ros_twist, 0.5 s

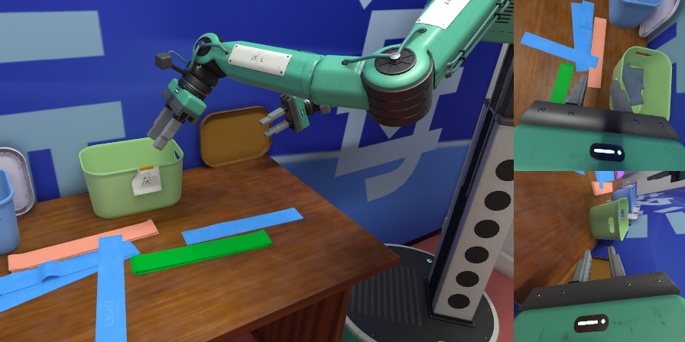R 530 157 155, 69 62 -38, 28 25 93, 28. L 693 482 233, 49 37 -79, 65 -76 4, 40. Camera 313 1194 593, 20 -86 -48, -97 -25 5

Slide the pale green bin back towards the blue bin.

finished: true
